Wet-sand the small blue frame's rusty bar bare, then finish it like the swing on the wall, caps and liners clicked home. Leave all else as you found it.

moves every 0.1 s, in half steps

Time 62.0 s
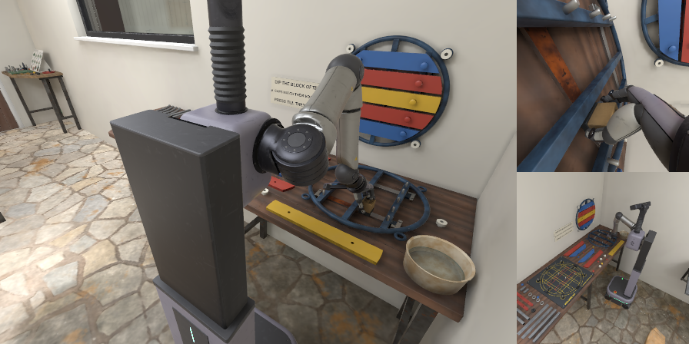C531 R594641426530593478565497576039t510511604i520563606m505564606r492536548e555528418

R537530460t506543484i498479494m499479492
R446530537t504537489i498482496m500483495
R423530554t503529493i498487497m500487496
R463530520t504523496i499490498m500490497
R531530461t505518498i500492499m500492498r499500499
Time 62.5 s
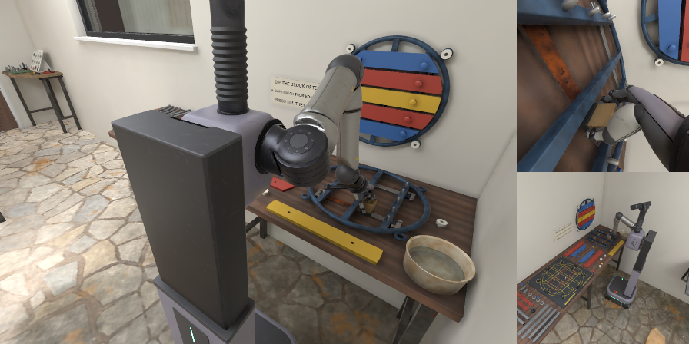C531 R594641427531593478566496575040t509511605i520563606m505564606r492536547e553528419

R581530423t504515498i500493499m500493498
R537530460t503515499i500494499
R444530538497502507500t502521497i499491498m500492498r500500502
R421530554t503532492i498486497m499486496
R462530522t506544484i498479494m499480493
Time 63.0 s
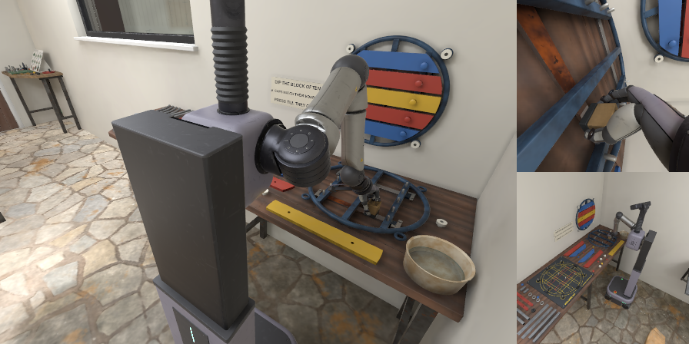C531 R595641426531592478566496575040t510510605i520563605m505564606r492536547e553528419

R522530469t507547481i498477493m499478491
R561530439t507545482i498478493r499500500
R563530439t506543484i497479494m499480492
R546530452t505536489i497483496m499483494r500501500
Rt504529493i498487497m500487496r500501500
